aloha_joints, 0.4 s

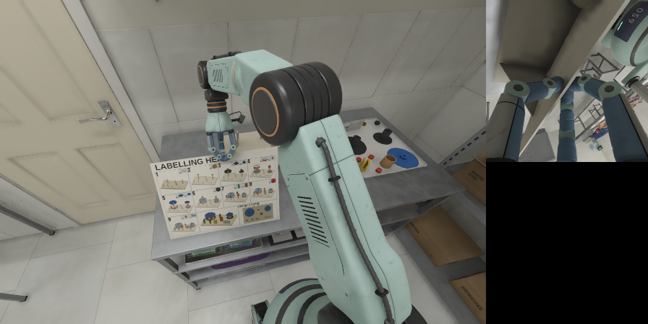R joints -16 40 68 8 97 -163, 466 170 1097, -50 2 -87, -87 3 50, 0, tips 0 -12 144, 8 2 143, -2 1 143. Torso joints 316. Base. Head -12 50. Camera 45 194 1564, 63 -14 -76, -21 -98 0
[-0.273, 0.690, 1.186, 0.138, 1.689, -2.842, 0.00, 0.000, -0.012, 0.144, 0.008, 0.002, 0.143, -0.002, 0.001, 0.143, 0.316, 0.000, 0.000, 0.000, -0.212, 0.865]

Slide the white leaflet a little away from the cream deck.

[-0.287, 0.605, 1.350, 0.143, 1.608, -2.840, 0.14, 0.000, 0.007, 0.132, -0.017, -0.009, 0.124, 0.023, -0.014, 0.120, 0.316, 0.000, 0.000, 0.000, -0.212, 0.865]
